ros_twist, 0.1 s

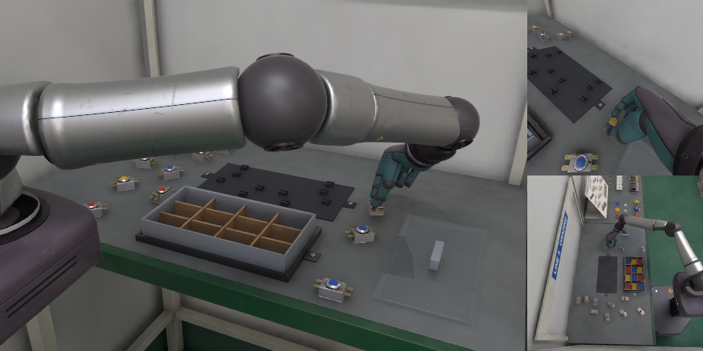R 553 -387 46, -9 33 -94, 97 25 0, 9, tips 15 30 124, 15 63 125, 7 44 64, -10 41 57, -22 41 52. Camera -325 -510 501, 84 33 -43, 37 -93 0

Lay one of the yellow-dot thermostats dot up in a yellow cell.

twist: {linear: {x: -0.069, y: 0.057, z: 0.070}, angular: {x: -0.01, y: 0.00, z: 0.68}}
gripper: {position: 0.000}
thumb: {thumb_x: -0.001, thumb_y: -0.020, thumb_z: 0.000}
index: {index_x: 0.000, index_y: 0.010, index_z: 0.000}
middle: {middle_x: 0.000, middle_y: 0.000, middle_z: 0.000}
ring: {ring_x: -0.002, ring_y: 0.016, ring_z: -0.006}
little: {little_x: -0.002, little_y: 0.006, little_z: 0.011}
